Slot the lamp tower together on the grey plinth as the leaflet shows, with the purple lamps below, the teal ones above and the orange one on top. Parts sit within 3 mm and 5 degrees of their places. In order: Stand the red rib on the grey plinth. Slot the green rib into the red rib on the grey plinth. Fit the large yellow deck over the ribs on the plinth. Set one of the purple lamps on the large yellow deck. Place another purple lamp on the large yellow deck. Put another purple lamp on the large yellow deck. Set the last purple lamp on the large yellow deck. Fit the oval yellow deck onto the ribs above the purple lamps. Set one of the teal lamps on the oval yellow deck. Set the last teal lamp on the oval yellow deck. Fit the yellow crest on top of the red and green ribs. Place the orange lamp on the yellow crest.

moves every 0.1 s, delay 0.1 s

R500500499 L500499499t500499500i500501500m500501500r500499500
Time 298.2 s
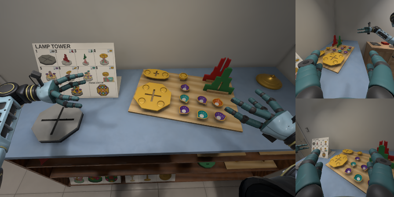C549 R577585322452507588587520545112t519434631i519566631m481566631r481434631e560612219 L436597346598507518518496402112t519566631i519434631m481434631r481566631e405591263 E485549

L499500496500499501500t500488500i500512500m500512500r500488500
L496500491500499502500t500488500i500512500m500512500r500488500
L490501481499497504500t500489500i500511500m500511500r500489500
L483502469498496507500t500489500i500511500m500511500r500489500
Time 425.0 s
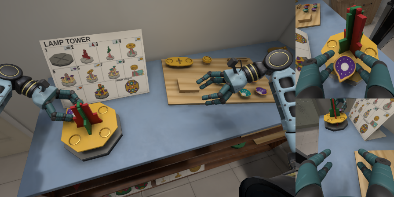C549 R554596343418557499499500600063t519460631i519540631m481540631r481460631e605596273 L431609330579557480475501403047t519531631i519468631m481468631r481531631e398578265 E485549

L500502498t500509501i500492500m500493500r500509500
Lt500507500m500491499r500510499
Lm500494500r500506500
L500500499r500502500
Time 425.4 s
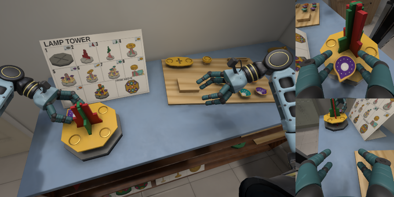C549 R554596343418557499499500600063t519460631i519540631m481540631r481460631e605596273 L431610330579557479474501403061t519539632i519462631m481463631r481538631e398579265 E485549

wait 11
L501500498
hold
hold
hold
L500496499
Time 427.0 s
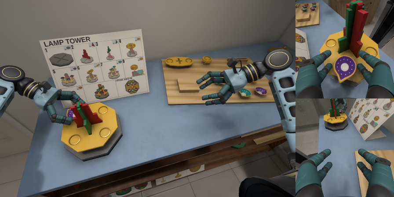C549 R554596343418557499499500600063t519460631i519540631m481540631r481460631e605596273 L432611330579557479474501403063t519540631i519460631m481460631r481540631e398579265 E485549

L500491499
L500481498500498500500
L501471497500495500500
L502458496500489500500
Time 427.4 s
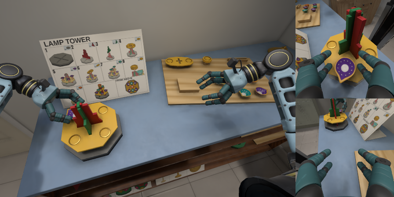C549 R554597343418557499499500600063t519460631i519540631m481540631r481460631e605595273 L432606330579558481476501403063t519540631i519460631m481460631r481540631e397578264 E485549

L504448495500483500500
L506439493500476500500e472491469
L508435491500470499500
L510435490500466498500
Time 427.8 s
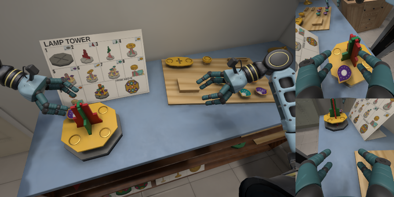C549 R554597343418557499499500600063t519460631i519540631m481540631r481460631e605596273 L433591329581559496495501400063t519540631i519460631m481460631r481540631e391577258 E485549

L511437489500465498500
L511443490500466498500
R500500499 L510450491500469498500
L508461493500476498500
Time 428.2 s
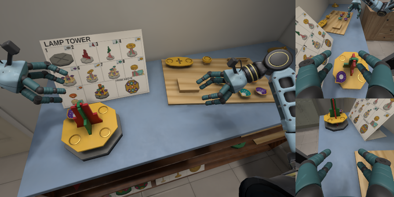C549 R554596343418557499499500600063t519460631i519540631m481540631r481460631e605596273 L436572327576559527533501406063t519540631i519460631m481460631r481540631e382572246 E485549

L505473495500484498500
L503485496500491498500
L501493498
hold
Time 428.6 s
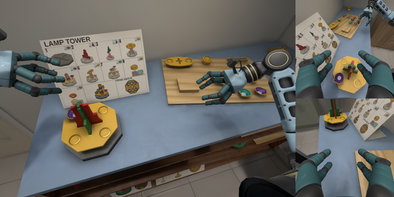C549 R554597343418557499499500600063t519460631i519540631m481540631r481460631e605596273 L438563326571558541550500413063t519540631i519460631m481460631r481540631e379568240 E485549

L500499499501500500500
hold
hold
B500498500
B500491500
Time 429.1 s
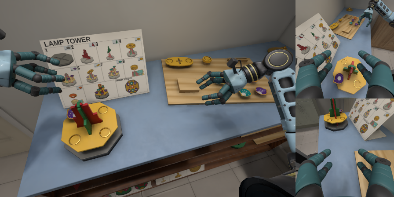C549 R554597343418557499499500600063t519460631i519540631m481540631r481460631e605596273 L438563326571557542550500414063t519540631i519460631m481460631r481540631e379568240 E485549

B500481500
B500471500
B500461500
B500453500
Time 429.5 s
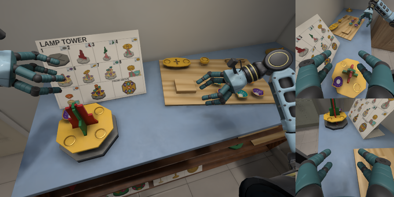C549 R555596343418557499499500600063t519460631i519540631m481540631r481460631e608596274 L438563327571557542550500414063t519540631i519460631m481460631r481540631e382568241 E485549

B500445500
B501440500
B501436500
B500434500
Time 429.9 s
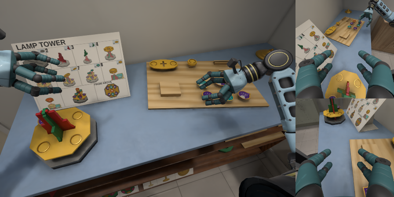C549 R554596343418557499499500600063t519460631i519540631m481540631r481460631e609596274 L438563327571557542550500414063t519540631i519460631m481460631r481540631e382568241 E485549

B500432500
B500432500
B500435500
B500439500
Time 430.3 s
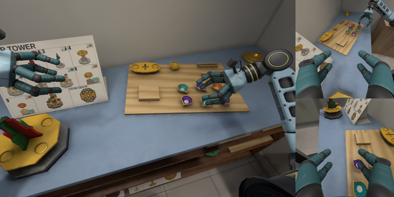C549 R554597343418557499499500600063t519460631i519540631m481540631r481460631e608596274 L438563326571557542550500414063t519540631i519460631m481460631r481540631e382568240 E485549

B501445500
B501451500
B500460500
B500469500
